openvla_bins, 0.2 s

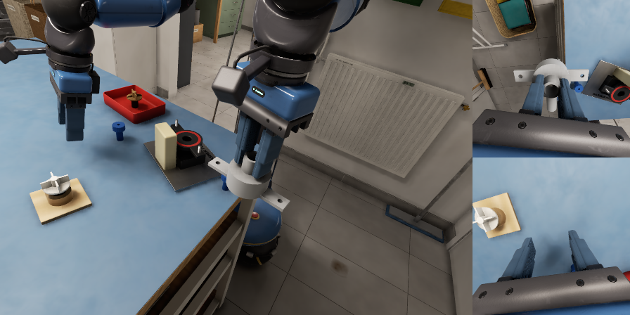R -333 -63 534, -31 81 50, -59 -58 56, 55. L 24 4 368, -17 77 61, -67 -54 50, 25. Base. Camera 418, 17 -78 -61

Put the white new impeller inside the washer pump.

128 128 128 128 128 128 149 128 128 128 128 128 128 42 146 132 135
